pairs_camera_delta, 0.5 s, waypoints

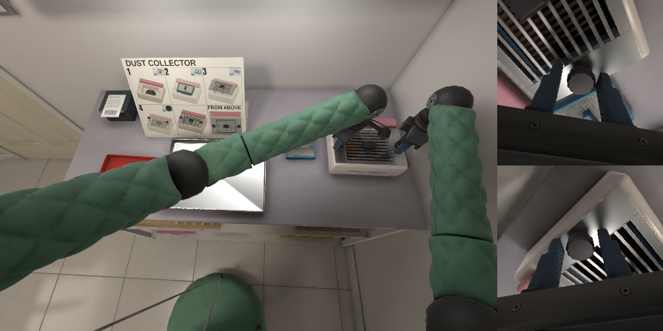R 514 -68 749, 5 42 91, -57 76 -32, 40. L 319 -78 766, 5 42 91, -74 62 -24, 40. Base. Camera 775, -6 -42 -91

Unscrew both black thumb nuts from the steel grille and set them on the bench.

R: position x=-1 y=-1 z=-1 rotation rx=+2.1 ry=+17.8 rz=+37.2 | L: position x=-1 y=-1 z=-1 rotation rx=+2.3 ry=+17.5 rz=+37.4 | base forward=+0 left=+0 turn_left=+0.0
